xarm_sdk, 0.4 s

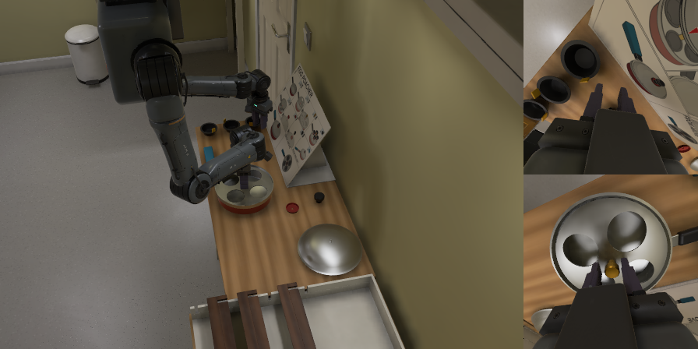R 272 -43 75, 0 0 -100, 16 99 0, 38. L 398 276 69, 0 0 -100, 64 -77 0, 30. Base. Camera 65 -1381 1428, 14 70 -70, 98 -21 -1
right.set_servo_cartesian([272.3, -42.8, 75.2, -179.9, -0.1, 171.0])
right.set_gripper_position(341)
left.set_servo_cartesian([397.5, 275.9, 68.8, -179.8, -0.1, 39.6])
left.set_gripper_position(272)
base.move(0.0, 0.0, 0.0)

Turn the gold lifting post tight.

right.set_servo_cartesian([272.0, -42.5, 75.5, -179.9, -0.1, 181.8])
right.set_gripper_position(0)
left.set_servo_cartesian([397.6, 276.0, 68.8, -179.8, -0.1, 39.6])
base.move(-0.1, -0.2, 0.0)
